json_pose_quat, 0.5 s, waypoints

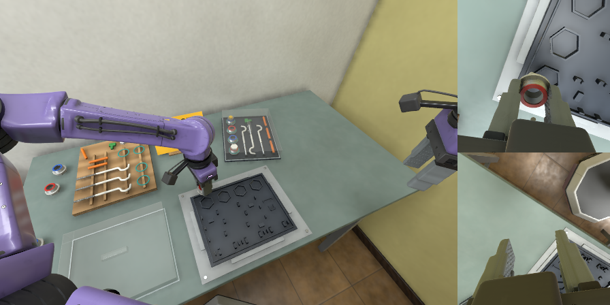R 440 -299 1110, 0 0 -100, -98 20 0, 50. L 424 161 926, 1 1 -100, -68 -74 -1, 31. Base. Camera 127 17 1433, 65 15 -74, 22 -98 0
{"right": {"position": [0.440, -0.299, 1.110], "rotation": [0.001, 0.633, -0.774, 0.000], "gripper": 0.050}, "left": {"position": [0.424, 0.161, 0.926], "rotation": [0.005, -0.932, 0.362, -0.003], "gripper": 0.031}, "base": [0.000, 0.000, 0.000]}

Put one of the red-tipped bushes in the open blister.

{"right": {"position": [0.441, -0.299, 1.110]}, "left": {"position": [0.405, 0.151, 0.908], "rotation": [-0.001, -0.926, 0.379, -0.002], "gripper": 0.023}}
